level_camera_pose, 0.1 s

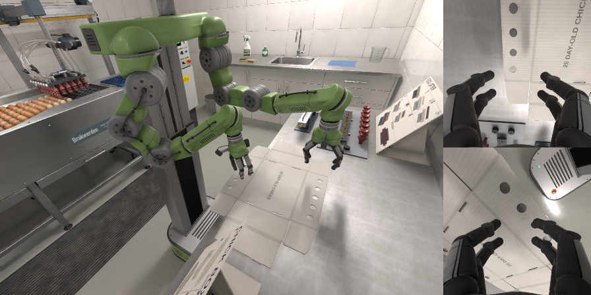R 46 572 639, 15 98 -10, -33 14 93, 53, tips 19 -35 147, 18 35 147, -18 34 147, -18 -34 147. L 350 511 601, 3 100 -2, -86 4 51, 78, tips 18 47 147, 18 -47 147, -18 -47 147, -18 46 146. Base. Camera 623, -4 57 82, 100 8 0
R511643410515598490467514593053t500500500i500500500m500500500r500500500 L587628400503600498414504551078t500500500i500500500m500500500r500500500 B500500500

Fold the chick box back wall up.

R510643405517598490433519571055t500499500i500501500m500501500r500499500 L587632392498600501414497551078m500499500r500501500
